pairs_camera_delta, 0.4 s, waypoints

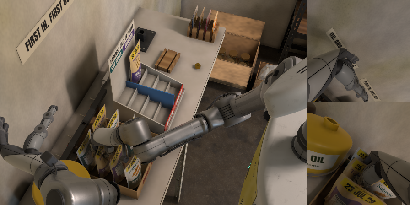R -186 180 1340, -13 57 81, -94 -34 9, 3, tips 16 37 135, 25 56 136, 6 55 135, -12 52 131. L -275 26 805, -9 -80 59, 97 -21 -14, 104, tips 9 10 133, 25 -112 135, 7 -113 135, -11 -113 131. Base. Camera 1294, 0 -61 -79

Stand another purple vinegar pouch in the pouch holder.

R: position x=+0 y=-3 z=-4 grip=-3 thumb thumb_x=+2 thumb_y=+12 thumb_z=-3 index index_x=-1 index_y=-5 index_z=-2 middle middle_x=+0 middle_y=-2 middle_z=-1 ring ring_x=+0 ring_y=+0 ring_z=+0 | L: position x=+0 y=+0 z=+0 rotation rx=+0.0 ry=-0.1 rz=+0.0 | base forward=+0 left=+0 turn_left=+0.0
